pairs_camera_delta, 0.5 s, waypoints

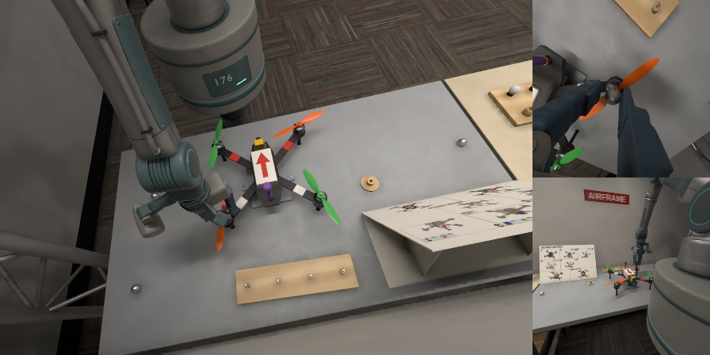R -121 97 610, 12 45 88, -86 50 -14, 31. Base. Camera 684, -12 -45 -89

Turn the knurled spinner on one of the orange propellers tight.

position x=+12 y=+4 z=-5 rotation rx=-7.9 ry=-29.0 rz=-56.9 | base forward=+0 left=+0 turn_left=+0.0
